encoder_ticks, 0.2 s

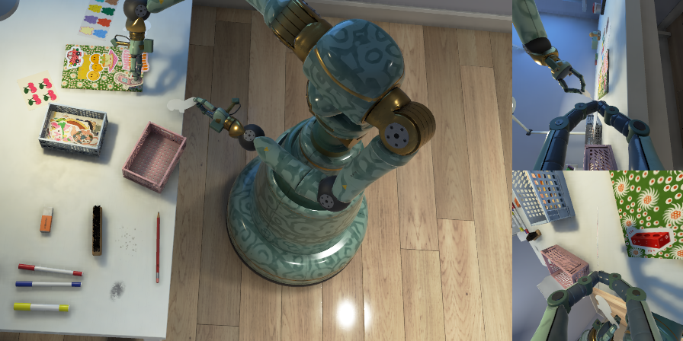R joints -30 64 34 91 -72 67 -55, 322 -417 71, 46 49 -74, -67 -35 -65, 0, tips 0 -2 96, 0 3 96. L joints 33 -1 -85 85 -42 -5 70, 241 -281 42, 19 -98 -6, -5 6 -100, 0, tips 0 3 95, 0 -3 96. Torso joints 303. Camera 865 349 1669, -34 -22 -91, -72 68 11
1711,2772,2439,3086,1232,2809,1417,0,0,-2,96,0,3,96,2420,2038,1077,3017,1573,1985,2843,0,0,3,95,0,-3,96,303

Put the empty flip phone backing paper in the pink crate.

1852,2890,2250,2945,1317,2869,1342,0,0,14,85,0,-20,79,2517,2038,989,3099,1690,1792,2863,0,0,-9,88,0,12,87,303
